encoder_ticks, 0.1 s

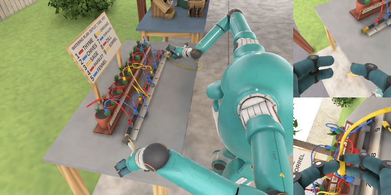R joints 23 100 -46 124 -12 -66 -85, 474 -540 143, 84 -49 -25, -43 -29 -86, 7, tips 0 -13 128, 12 11 131, -12 11 131. L joints -22 93 44 110 -68 60 -110, 430 421 252, 54 -37 -76, -57 -82 0, 26, tips 0 22 130, 12 -21 131, -12 -21 131. Torso joints 468. Base. Camera 198 842 933, 25 -72 -65, -96 -25 -8
2305,3183,1522,3463,1909,1297,1076,7,0,-13,128,12,11,131,-12,11,131,1795,3105,2554,3302,1269,2733,794,26,0,22,130,12,-21,131,-12,-21,131,468,0,0,2048

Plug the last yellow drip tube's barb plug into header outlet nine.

2346,3131,1477,3423,1845,1234,786,0,0,3,119,12,-6,119,-12,-5,121,1796,3106,2552,3301,1269,2732,793,26,0,23,129,12,-21,131,-12,-21,131,468,0,0,2048
